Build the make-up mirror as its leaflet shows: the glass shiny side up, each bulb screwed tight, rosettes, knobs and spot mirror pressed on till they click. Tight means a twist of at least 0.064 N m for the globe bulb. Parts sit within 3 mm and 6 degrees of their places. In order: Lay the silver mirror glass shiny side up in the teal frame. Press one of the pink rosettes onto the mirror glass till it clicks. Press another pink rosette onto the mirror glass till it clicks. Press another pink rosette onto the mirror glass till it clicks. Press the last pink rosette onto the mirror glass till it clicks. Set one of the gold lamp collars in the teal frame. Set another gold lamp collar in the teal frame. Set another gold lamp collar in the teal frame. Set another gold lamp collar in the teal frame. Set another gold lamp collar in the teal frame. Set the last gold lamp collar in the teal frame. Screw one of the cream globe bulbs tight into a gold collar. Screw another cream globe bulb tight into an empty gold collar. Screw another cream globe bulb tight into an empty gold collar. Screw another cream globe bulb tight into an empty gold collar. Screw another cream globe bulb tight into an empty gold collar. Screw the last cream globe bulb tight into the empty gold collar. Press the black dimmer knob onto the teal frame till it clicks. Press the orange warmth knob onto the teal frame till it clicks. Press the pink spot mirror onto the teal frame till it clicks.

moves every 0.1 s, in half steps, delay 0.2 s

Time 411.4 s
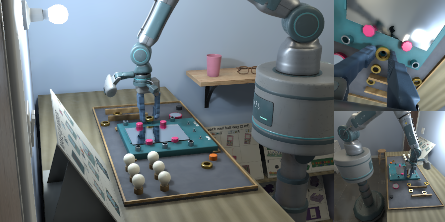C520 R481656652503600500405503468034e529511649

R501506498
R501506498
hold
hold
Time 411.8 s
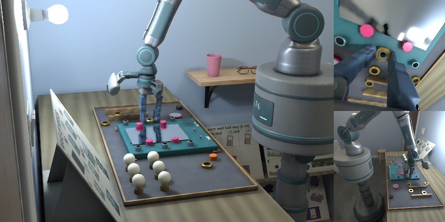C520 R480658652496600498405495468034e530510651

hold
R503498500500500500510
hold
hold
hold
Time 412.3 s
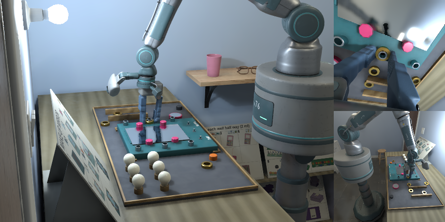C520 R480659652496600498405495468034e529511651

hold
R500496497
R498494496
R498486496
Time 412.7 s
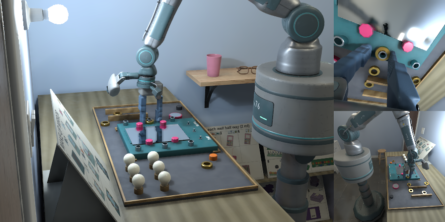C520 R480659652496600498405495468044e529511651

R500476500
R500466513
R498462527502500501500
R495470550
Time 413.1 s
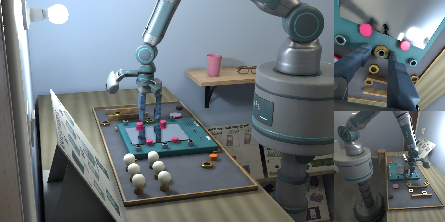C520 R480655652496600498405495468044e530509650

R491484568
R491500568
R494512555
R497514532
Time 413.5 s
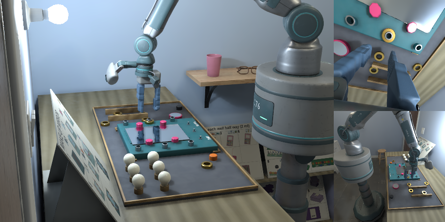C520 R478651664495600498405495468044e533506656

R501510514
hold
R501498498
R501498498
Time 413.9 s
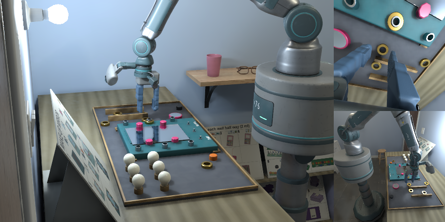C520 R477654670496600498405495468044e531509662

hold
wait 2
R503506500
R501516498
R501530498
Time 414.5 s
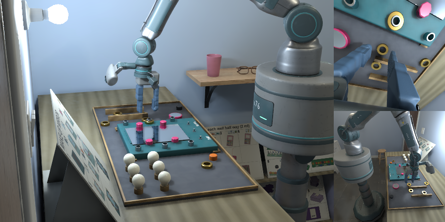C520 R477654671495600498405495468044e531510662

R501538498501500498500
R503534500
R503526500
R503516500
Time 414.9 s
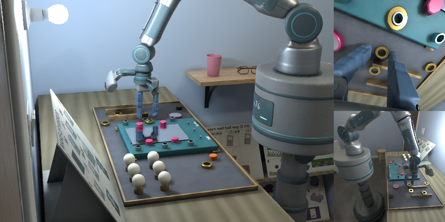C520 R476661671497600498405496468044e528515662

R503508500
R501500498
hold
R501500498500500500482
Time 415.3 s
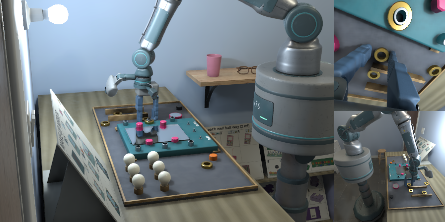C520 R476665671496600499405496468044e527518662

hold
hold
hold
R501498498
R501486498
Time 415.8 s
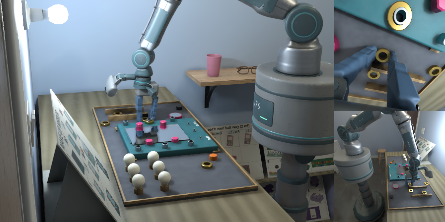C520 R476665671497600499405496468032e527518662

R503470497
R508448496501500496500
R519434492503500490500
R537440484506500484500
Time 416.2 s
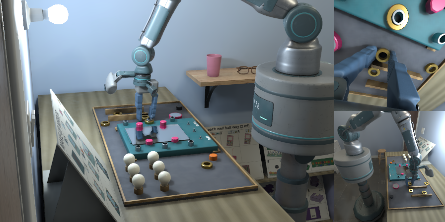C520 R476661670497600499405496468032e528516662

R557458472507500479500
R573478462507500482500
R581492455503500490500
R578502458501500496500
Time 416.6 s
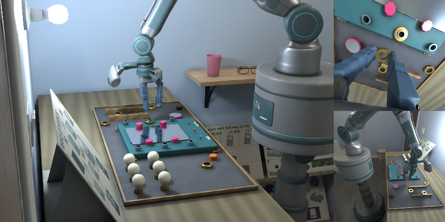C520 R485650666508600503406509468032e532507658

R568510465
R546512476
R526510485
R511504493
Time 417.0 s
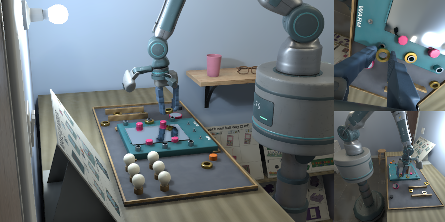C520 R501651658511599504406512468032e535502652

hold
R503498500
hold
hold
hold
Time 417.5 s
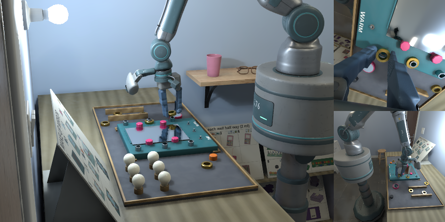C520 R502653657512599504406512468032e535502651

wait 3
R503500500
R504504498497500500500
R504508498
R503508500
R503508500
R504504498
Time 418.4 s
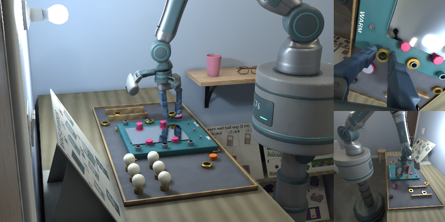C520 R503654657512599502406512468032e534503652

R506502499
R506500499497502503500
R506500499496502507500
R504500498495500512500
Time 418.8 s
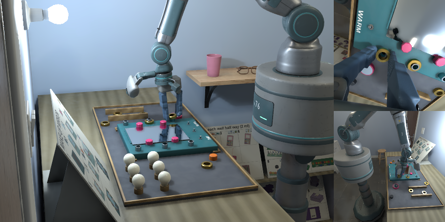C520 R503656657512599502406512468032e533504652

R503500497494500516500
R501502498494500516500
R500504500495500512500
R501506498499500507500
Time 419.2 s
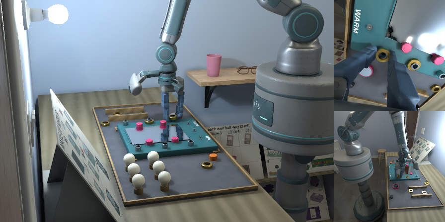C520 R503656657503600499405502468032e535503654

R501508498500500503500
hold
R503500500
hold
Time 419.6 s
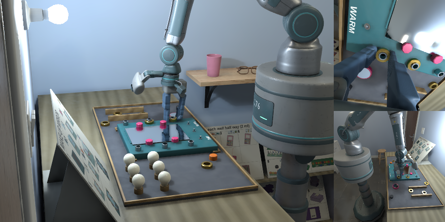C520 R503658657497600497405496468032e534503655

hold
R501498498500500500512
hold
hold
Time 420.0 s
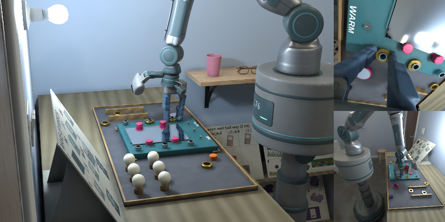C520 R503658657497600497405496468032e534503655

hold
hold
R500496497
R497494497
R498486499
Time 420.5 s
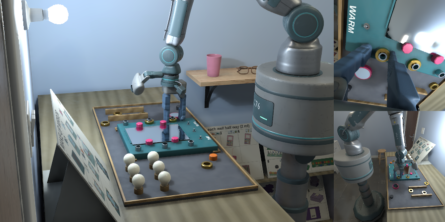C520 R503658657497600497405496468044e534503655

R500476500
R491464511502500501500
R480460525503502503500
R463466542503504503500
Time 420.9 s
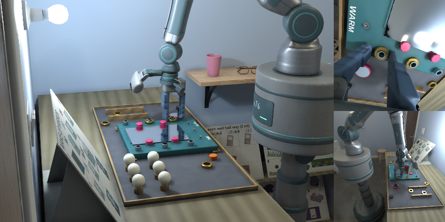C520 R502656657497600497405496468044e535502655

R449476556502506501500
R439484564502506501500
R438492568502506501500
R438500568502508501500
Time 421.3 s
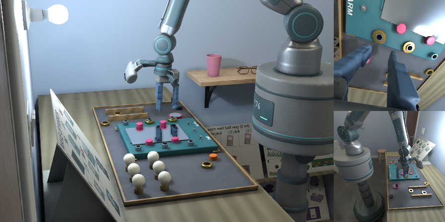C520 R494649665495600498404495471044e538499659

R440506567502508501500
R449512556
R459518544502504501500
R476516526
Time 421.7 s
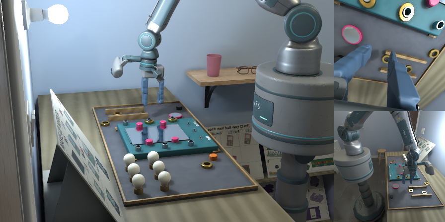C520 R480649681496600499403495476044e535506667

R490512512
R500504503500500503500
hold
hold
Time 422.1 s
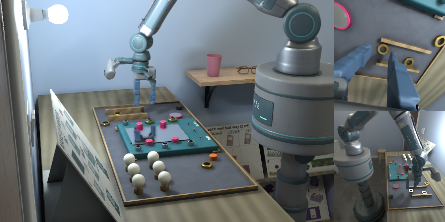C520 R473653687496600499403496478044e532513671

R501498498500500500500
hold
hold
R501506498
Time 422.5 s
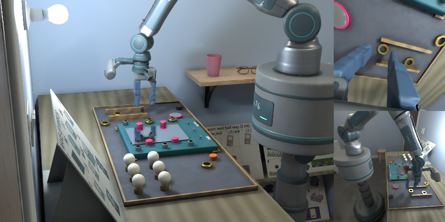C520 R473654687495600499403495478044e532513671

R501516498
R501528498
R500536497
R500536497
